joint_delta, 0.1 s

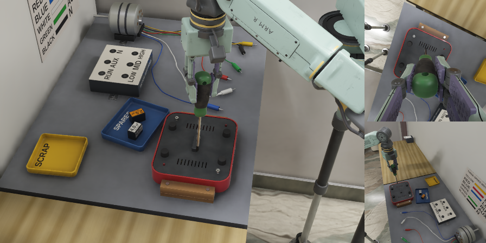R joints -84 112 54 113 56 111 -140, 556 125 262, 4 3 -100, 99 14 4, 31. Torso joints 585. Base. Camera 659 885 886, -6 -73 -68, -100 8 0

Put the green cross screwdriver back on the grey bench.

R568509518487536484689469 B500500500
